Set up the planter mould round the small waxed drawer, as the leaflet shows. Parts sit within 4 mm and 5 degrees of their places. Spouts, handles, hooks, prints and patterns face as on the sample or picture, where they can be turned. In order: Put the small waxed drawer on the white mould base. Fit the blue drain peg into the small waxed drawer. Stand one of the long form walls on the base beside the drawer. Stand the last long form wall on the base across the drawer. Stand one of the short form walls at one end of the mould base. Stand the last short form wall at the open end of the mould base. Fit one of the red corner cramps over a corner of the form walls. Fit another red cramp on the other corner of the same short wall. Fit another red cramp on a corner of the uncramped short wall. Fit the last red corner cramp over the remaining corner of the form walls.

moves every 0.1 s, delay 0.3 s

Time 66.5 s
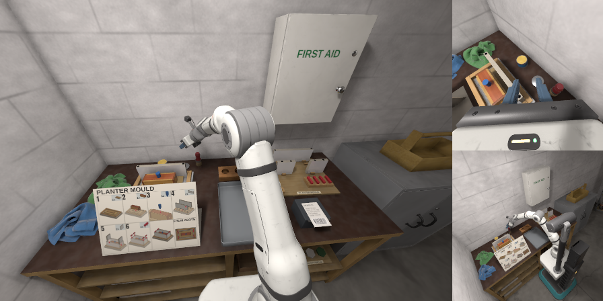C536 R444615424440568542557499582035e511537320 E495536

R538482512500520500500
R538481512500520500500
R538482511499520500500
R538481511499520500500
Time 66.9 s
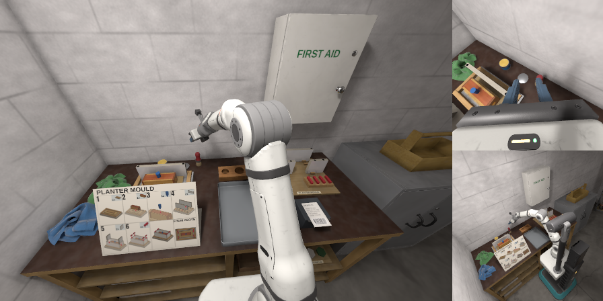C536 R459607429454568557578499563035e516533314 E495536

R539482510500521500500
R539482510500521499500
R539484510500521500500
R539488511500520500500
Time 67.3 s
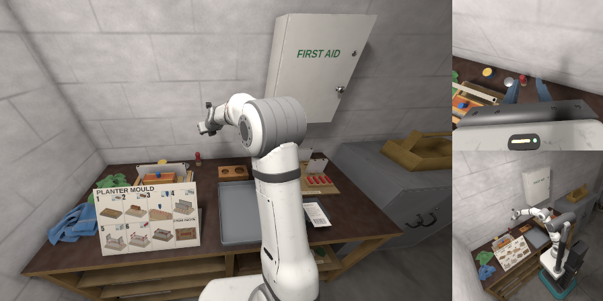C536 R476599434474568568593500536035e519530310 E495536

R539496510500520500500
R539505510500520500500
R538513509500521500500
R538518509500521500500
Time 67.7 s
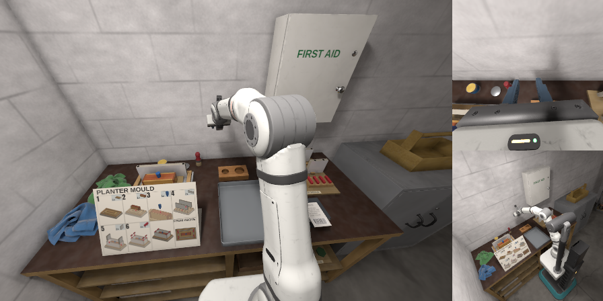C536 R490594438491568573599500512035e520530310 E495536

R538520509500520499500
R538520508500520499500
R538521507500520500500
R537520507500520500500
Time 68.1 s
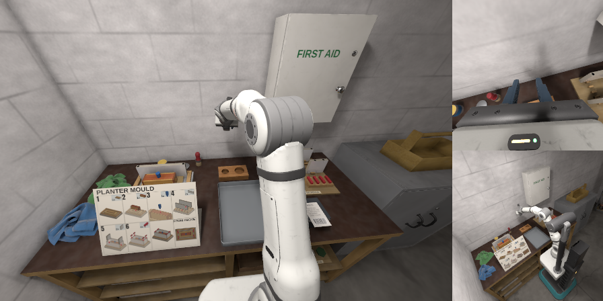C536 R505600442512568572599500484035e521532314 E495536

R538520507500520500500
R538520508500521500500
R537521507500521500500
R536520506500520500500
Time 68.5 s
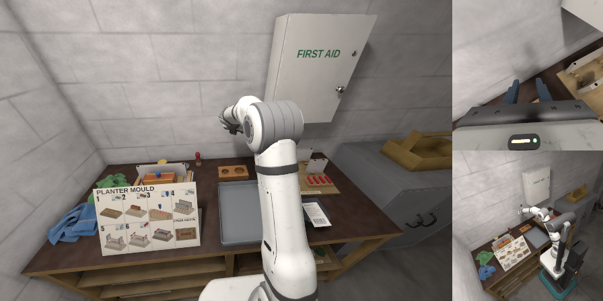C536 R521608445531568566591499458035e521537322 E495536

R537520506500519499500
R537520506500520499500
R536521506500520500500
R536520506500520500500
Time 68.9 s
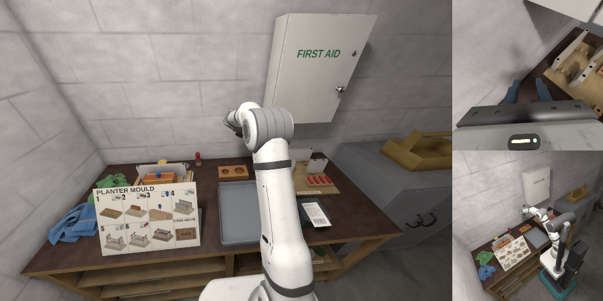C536 R538617448550568553573500431035e522544331 E495536

R536520505501520500500
R536520505500520500500
R535521505500519500500
R536520505500519499500
